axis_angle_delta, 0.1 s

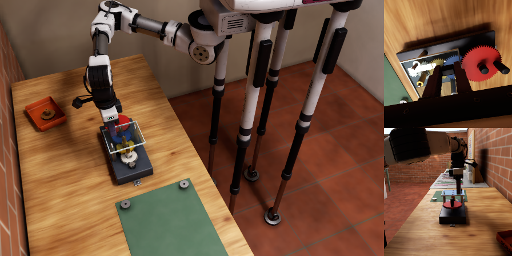R 618 161 980, 0 0 -100, 12 -99 0, 23. Base. Camera 592 1016 1850, -20 -66 -73, -96 28 1

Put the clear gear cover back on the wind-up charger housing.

position: 0.0 0.0 -0.1; rotation: -0.04 -1.00 0.02 0.4; gripper: 3.5
